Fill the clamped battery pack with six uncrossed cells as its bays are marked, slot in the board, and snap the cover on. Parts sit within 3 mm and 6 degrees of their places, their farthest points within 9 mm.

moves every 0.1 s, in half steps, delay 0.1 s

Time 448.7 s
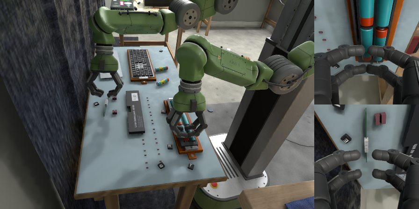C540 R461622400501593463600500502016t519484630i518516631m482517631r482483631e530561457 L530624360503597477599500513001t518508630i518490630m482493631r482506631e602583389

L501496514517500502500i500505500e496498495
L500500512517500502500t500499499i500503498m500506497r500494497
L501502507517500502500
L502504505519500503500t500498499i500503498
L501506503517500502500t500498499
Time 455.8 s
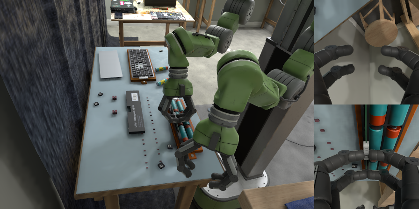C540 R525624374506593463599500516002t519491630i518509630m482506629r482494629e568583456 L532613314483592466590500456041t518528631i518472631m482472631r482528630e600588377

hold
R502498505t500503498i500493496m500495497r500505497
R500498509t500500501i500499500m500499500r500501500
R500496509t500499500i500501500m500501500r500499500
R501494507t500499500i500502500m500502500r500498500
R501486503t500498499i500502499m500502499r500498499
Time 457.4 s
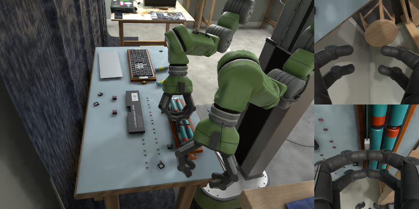C540 R524623375506592461599501516000t518494628i518506628m482506631r482494631e568583456 L533612315483592465590500456041t518528631i518472631m482472631r482528630e600588377

R502522505t500506498i500489496m500486491r500514491
R502512505
R503502506
R503492506
R503484504i500490495
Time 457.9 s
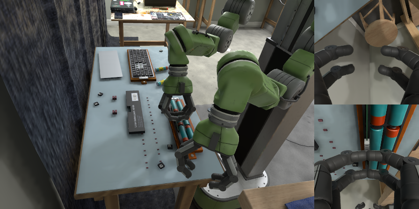C540 R524623375506592462599500516000t518495629i518505629m482506631r482495631e568583456 L532613314483592466590500456041t518528631i518472631m482472631r482528630e599588377

R504468502i500490494
R503460504t500507496
R503472504
hold
hold
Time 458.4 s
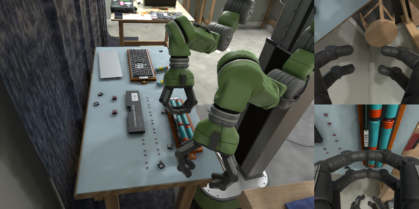C540 R524616375506592462599500516000t518495629i518505629m482506631r482495631e568581456 L532613314483592465590500456041t518528631i518472631m482472631r482528630e600588377

hold
R499506511t500505497i500492495m500489493r500511493
R497514519t500500499i500499500m500496498r500504498
R497520526t500499500i500500499m500497498
R498522529r500503498
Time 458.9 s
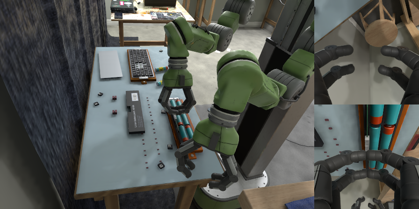C540 R524618377506592462599500516000t518494630i518506629m482506631r482494631e568582457 L532613314483592466590500456041t518528631i518472631m482472631r482528630e600588377

R497520521
R499518513i500499500m500497498
R501510503
R502504496r500503498
R503500495t500502499i500496498m500495497r500505497
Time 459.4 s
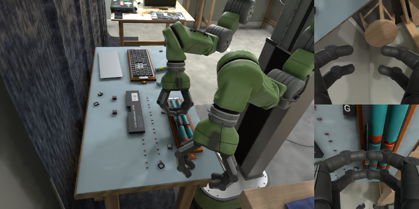C540 R523623381506592462599500516000t518493630i518507630m482506631r482494631e570585460 L532613314483592466590500456041t518528631i518472631m482472631r482528630e600588377

R502502496t500505497i500492495m500491494r500509494
R502502496m500490494r500510494
R502504496t500506497i500491495m500489493r500511493
R504506497i500491495m500488492r500512492
R504508497t500506497i500490495m500487492r500513492
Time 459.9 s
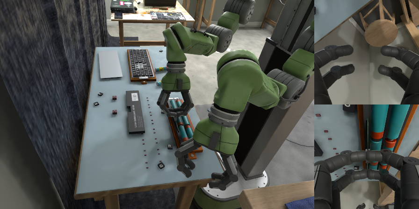C540 R523623379506592462599500516000t518494628i518505628m482506630r482495630e569584459 L532613315483592465590500456041t518528631i518472631m482472631r482528630e599588377

hold
Rt500506497
Rt500504498i500493497m500490495r500510495
Rt500502500i500496499m500493497r500507497
hold
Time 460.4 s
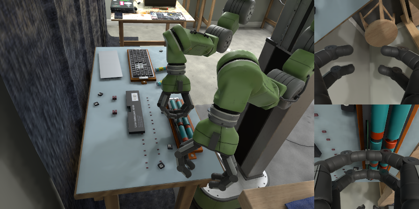C540 R523624379506592462599500516000t518494629i518505629m482506631r482495631e569585459 L532613314483592466590500456041t518528631i518472631m482472631r482528630e599588377

R502494501
R502490496
R503490490t500503498i500495497m500492496r500508496
R505492487t500504497i500494496m500491495r500509495
R503498486t500505497i500492496m500490494r500510494
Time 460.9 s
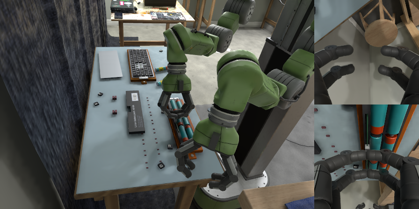C540 R524623377506592462599500516000t518494630i518506630m482506631r482495631e569584458 L532613314483592466590500456041t518528631i518472631m482472631r482528630e600588377

R502502488t500506496i500491495m500489493r500511493
R502506492i500490494m500488492r500512492
R502508496t500507495i500490493m500486491r500513491
R502512501t500503498i500495497m500492495r500508495
R503516504t500499500i500499500m500496498r500504498
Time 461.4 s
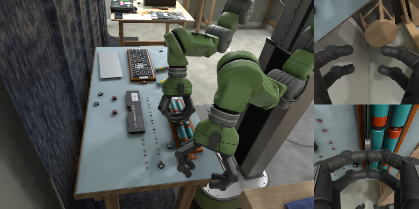C540 R524624374506592462599500516000t518494629i518505629m482506631r482495631e568583456 L532613314483592465590500456041t518528631i518472631m482472631r482528630e600588377

R503516504t500503499i500496498m500492495r500508495
R503514504t500506498i500491496m500488492r500512492
R502504505t500507497i500490495m500486491r500514491
R502492505t500507498i500490496
R502484505i500490495
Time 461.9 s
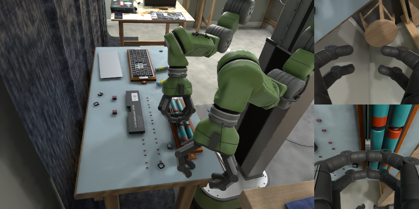C540 R524624374506592462599500516000t518494629i518505628m482506631r482495631e568583456 L532613314483592466590500456041t518528631i518472631m482472631r482528630e599588377

R503476504t500505497i500491495m500488493r500512493
R503466504t500506496i500490494m500487492r500513492
R503460504i500489494
R501472503m500486492
hold
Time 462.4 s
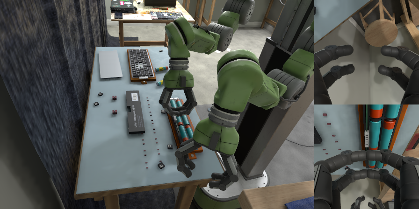C540 R524617375506592462599500516000t518495630i518505629m482506631r482495631e568581456 L532613315483592465590500456041t518528631i518472631m482472631r482528630e600588377

hold
Rt500505497i500492495m500489493r500511493
Rt500502499i500496498m500493496r500507496
Rt500495505i500504506m500501504r500499504
Rt500475515i500526517m500524516r500476516
Rt500454519i500545519m500545518r500455518
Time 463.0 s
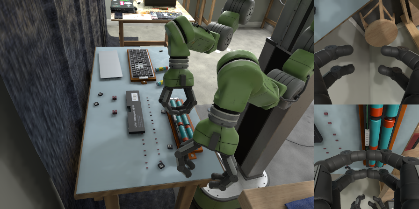C540 R524616375506592462599500516000t518493631i518506631m482506632r482494632e568581455 L532613314483592466590500456041t518528631i518472631m482472631r482528630e600588377

Rt500442510i500557510m500561509r500444510
Rt500461501i500541501m500546500r500453500
Rt500481497i500523497r500473496
Rt500492498i500511497m500509497
hold
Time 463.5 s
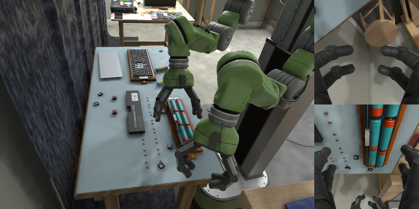C540 R524616375506592462599500516123t518430648i518569648m482571648r482429648e568581455 L532613314483592466590500456041t518528631i518472631m482472631r482528630e600588377

Rt500497499
R494494506t500508500i500497500m500496500r500504500
R473480515t500513500i500491500m500490500r500510500
R449470527503500499500t500512500i500489500m500488500r500511500
R427478537509498500500t500508499i500490499m500489499r500510499
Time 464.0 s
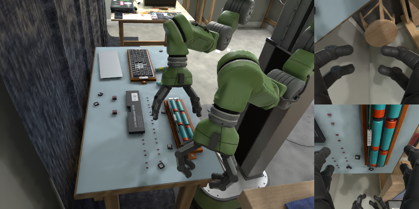C540 R522615376506592462599500516119t518434647i518569647m482569647r482431647e566580455 L532613314483592466590500456041t518528631i518472631m482472631r482528630e600588377

R410494544514498503500t500505500i500490500m500489500r500510500
R403506547516500504500t500504500i500489500m500488500r500511500
R408514547516500504500t500505500i500488500m500488500r500511500
R420526541514500503500t500506500i500489500m500488500r500511500
R439536532511500504500t500507500i500496500m500495500r500509500
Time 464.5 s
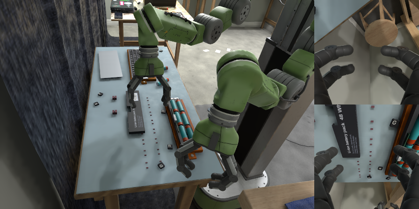C540 R498614387506596473598499517091t518445647i518551647m482550647r482449647e553572452 L532613314483592466590500455041t518528631i518472631m482472631r482528630e600588377

R463538521t500508500i500495500m500496500r500504500
R483530511t500509500i500496500r500503500
R494516506t500499500i500495500m500495500r500504500
Rt500497500i500499500m500499500r500500499
Rt500502500i500499500r500501500
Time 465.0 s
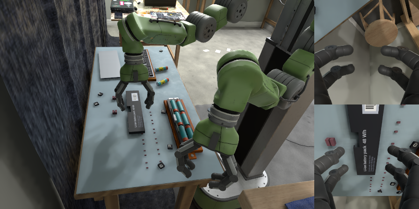C540 R489622392504597478598500518072t518455647i518543647m482542647r482457647e547571452 L532613314483592465590500456041t518528631i518472631m482472631r482528630e600588377

Ri500495500m500495500r500505500
R501500498500502500500t500503500i500499500m500501500r500501500
R502508488t500502500i500501500r500499500
R504516477500502500500
R505526475500502500500m500501500
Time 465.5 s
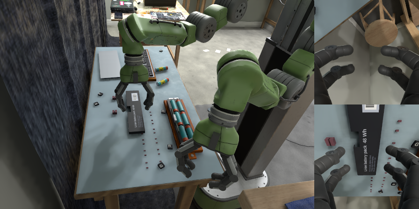C540 R489623390504597478599500517068t518456647i518541647m482541647r482460647e547571451 L532613315483592465590500456041t518528631i518472631m482472631r482528630e600588377

R503530481499502502500t500503500i500496500m500496500r500504500
R502526492t500509500i500490500m500490500r500510500
R501516498500502500500t500512500i500488500m500488500r500512500
Rt500508500i500494500m500493500r500502500
R503502504t500507498i500488498m500489498r500511498
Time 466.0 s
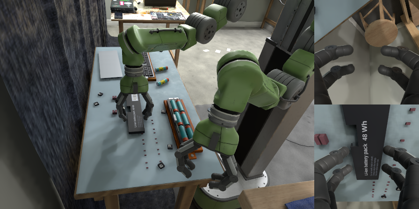C540 R489630386504597478599500515053t518465647i518535647m482534647r482467647e547571448 L532613314483592466590500456041t518528631i518472631m482472631r482528630e600588377

Rt500515495i500475493m500478493r500523493
Rt500524492i500463486m500469488r500534487
Rr500529489
Ri500465487
Rr500530489
hold
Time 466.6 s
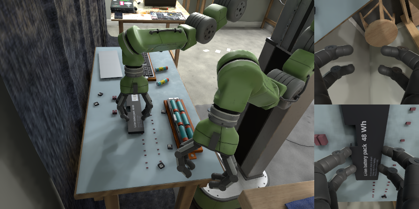C540 R489630386504597478599500515048t518468646i518532646m482528646r482472646e547571448 L532613314483592465590500456041t518528631i518472631m482472631r482528630e600588377

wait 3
R503498504
R504484502
R507464499
R518438496
R533428493
R555432483e524498493
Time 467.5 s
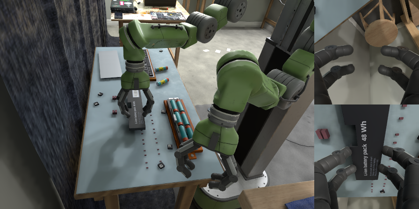C540 R490623385504597478599500515048t518468646i518532646m482528646r482472646e548570448 L532613314483592466590500456041t518528631i518472631m482472631r482528630e600588377

R576450474
R591470468
R596488466
R596500466
R593506469
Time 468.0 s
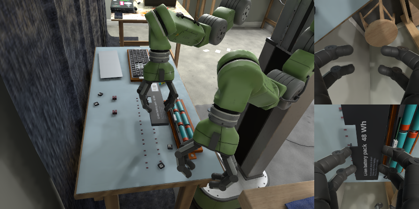C540 R510612378503597478599500514048t518468646i518532646m482528646r482472646e558572447 L532613314483592466590500456041t518528631i518472631m482472631r482528630e599589377

R582512472
R566520479
R544522486
R526520494
R512510500
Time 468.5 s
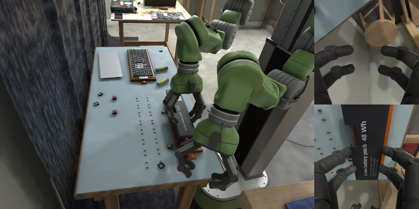C540 R529616371503598478599500515048t518468646i518532646m482527646r482472646e568576447 L532613314483592466590500456041t518528631i518472631m482472631r482528630e599589377

R504502502
hold
hold
R502504501499498502500
R504510502497496501500
R504514502
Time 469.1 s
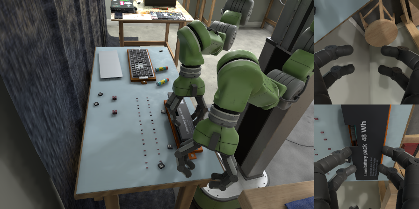C540 R530618370503597478599500515048t518468646i518532646m482527646r482472646e569577447 L532613314483592466590500456041t518528631i518472631m482472631r482528630e599589377

R501514503
R501510503
R501508503
R502506501
R501506503
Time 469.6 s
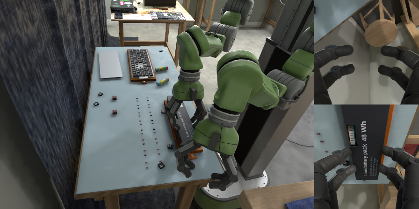C540 R531622370504597477599500517048t518468646i518532646m482528646r482472646e569579448 L532613314483592466590500456041t518528631i518472631m482472631r482528630e599589377

R501508503
R501510503
R501514503
R501520503
R501524503
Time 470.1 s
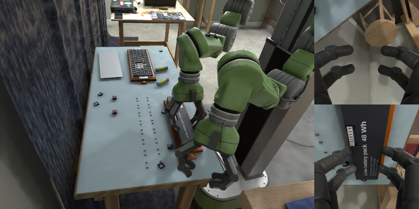C540 R531623370504597476599500516048t518468646i518532646m482528646r482472646e569579448 L533612315483592465590500456041t518528631i518472631m482472631r482528630e599588377

R503528504
R503530504
R501528503
R501520503
R501512503
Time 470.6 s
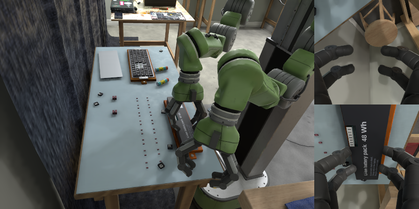C540 R531623370504597475599501516048t518469646i518532646m482528645r482472646e569579448 L533612315483592465590500455041t518528631i518472631m482472631r482528630e599588377

R501504503
R501498503
R501494503
R501492503
R501490503
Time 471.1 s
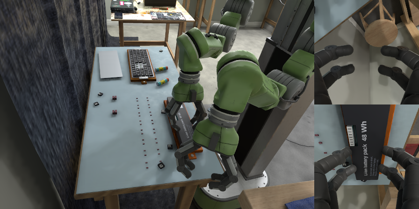C540 R531623370504597477599500516048t518469646i518532646m482528646r482472646e569579448 L532613314483592466590500456041t518528631i518472631m482472631r482528630e599589377

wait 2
R501494503t500512497i500482495m500484495r500516495
R501496503t500499500i500499500m500500499r500500499
Ri500501500m500501500r500499500
R501494503t500499500i500501500m500502500r500498500
R503484504t500498500i500501500m500503500r500497500
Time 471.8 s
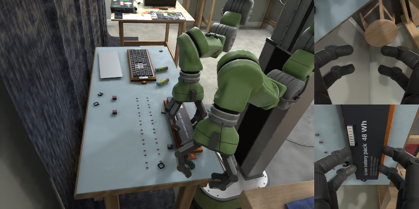C540 R531623370504597477599500516051t518467646i518534646m482528645r482472646e569579448 L532612315483592465590500456041t518528631i518472631m482472631r482528630e599588377

R503468504t500497500i500502500m500504500r500496500
R506446510494500499500t500492500i500507500m500511500r500488500
R510432519488500498500m500511501r500489501
R512430527485500498500
R512438527486498497500
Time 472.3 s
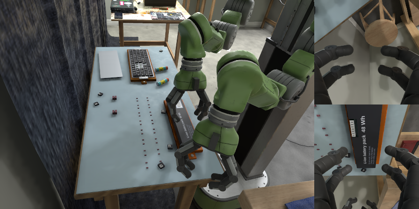C540 R531612372504596472599500516064t518460646i518540646m482538646r482462646e570576450 L532613314483592466590500456041t518528631i518472631m482472631r482528630e599589377

R511454522490498497500r500498500
R507470516t500499501
R505484507
hold
hold
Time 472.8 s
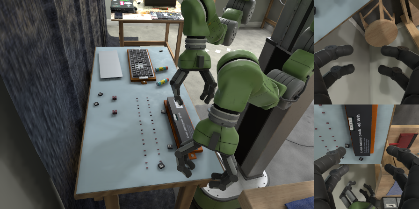C540 R534601376505594465599500517068t518458647i518541646m482541647r482458647e571575454 L532613314483592466590500456041t518528631i518472631m482472631r482528630e599589377

hold
hold
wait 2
R503500504
hold
hold
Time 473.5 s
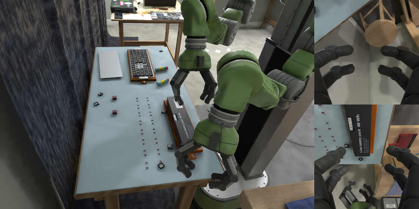C540 R534601376506594466599500517068t518458647i518541646m482541647r482458647e571575454 L532613314483592466590500456041t518528631i518472631m482472631r482528630e599589377

hold
R501498503
hold
hold
hold
